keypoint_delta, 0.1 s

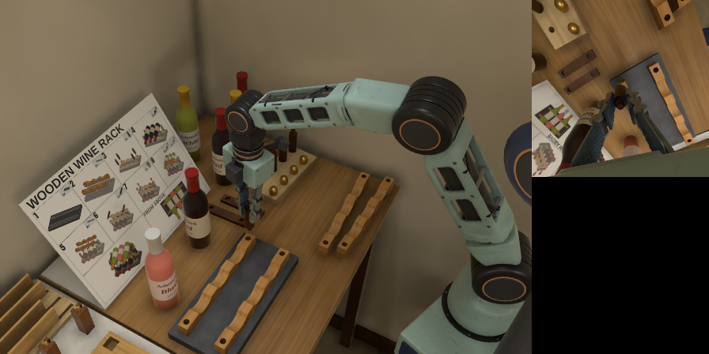R -33 932 831, -1 100 1, 71 1 -70, 21. Base. Camera 1070, 0 71 71, 100 0 0

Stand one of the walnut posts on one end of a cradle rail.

R497508491507501492495500504 B500500500
